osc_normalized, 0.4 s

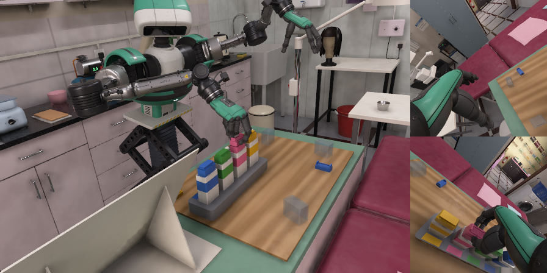R 545 -215 162, 4 -1 -100, 100 -1 4, 20, tips 15 31 123, 24 66 125, 6 66 124, -10 42 56, -22 42 51. L 582 168 366, 1 -1 -100, -100 0 -1, 96, tips 15 12 123, 21 -106 124, 4 -106 125, -13 -107 122, -28 -104 102. Base. Camera 997 -918 546, -58 71 -40, 79 60 -9

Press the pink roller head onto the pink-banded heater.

[-0.003, -0.001, -0.058, 0.000, 0.000, 0.000, 0.88, 0.000, 0.000, 0.000, 0.000, 0.000, 0.000, 0.000, 0.000, 0.000, 0.000, 0.000, 0.000, 0.000, 0.000, 0.000, 0.000, 0.000, 0.000, 0.000, 0.000, 0.000, -1.00, 0.000, 0.000, 0.000, 0.000, 0.000, 0.000, 0.000, 0.000, 0.000, 0.000, 0.000, 0.000, 0.000, 0.000, 0.000, 0.000, 0.000, 0.000]
